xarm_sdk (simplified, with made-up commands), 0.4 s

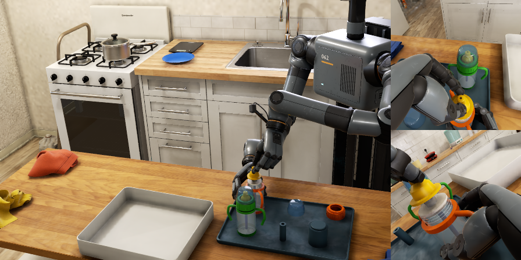R 615 95 63, 16 90 -41, 98 -18 1, 54, tips 16 11 124, 27 80 125, 6 82 125, -15 77 121. L 611 105 172, 40 -31 -86, -39 -91 15, 6, tips 16 -29 124, 24 -58 126, 6 -45 64, -14 -42 57. Base. Camera 1520 1248 1021, -47 -77 -43, -84 54 -7
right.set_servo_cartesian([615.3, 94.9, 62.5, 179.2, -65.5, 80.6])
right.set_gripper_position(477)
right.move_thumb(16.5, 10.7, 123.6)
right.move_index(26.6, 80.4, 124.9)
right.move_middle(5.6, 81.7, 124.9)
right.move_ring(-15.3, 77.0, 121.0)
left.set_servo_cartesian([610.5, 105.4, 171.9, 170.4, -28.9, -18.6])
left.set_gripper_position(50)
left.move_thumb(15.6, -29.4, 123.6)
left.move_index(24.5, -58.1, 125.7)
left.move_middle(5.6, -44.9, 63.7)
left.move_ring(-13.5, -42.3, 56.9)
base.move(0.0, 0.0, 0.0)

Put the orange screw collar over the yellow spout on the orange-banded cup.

right.set_servo_cartesian([615.1, 94.9, 62.5, 179.2, -65.6, 80.6])
right.set_gripper_position(348)
right.move_thumb(17.2, 23.7, 122.6)
right.move_index(26.6, 74.2, 124.5)
right.move_middle(5.6, 77.4, 123.7)
right.move_ring(-15.3, 74.2, 120.3)
left.set_servo_cartesian([574.3, 143.9, 208.9, 172.0, -21.8, -15.7])
left.set_gripper_position(276)
left.move_thumb(16.9, -11.2, 123.7)
left.move_index(26.8, -78.5, 125.4)
left.move_middle(5.6, -43.5, 71.7)
left.move_ring(-13.4, -40.9, 62.8)
base.move(0.2, 0.0, 0.0)
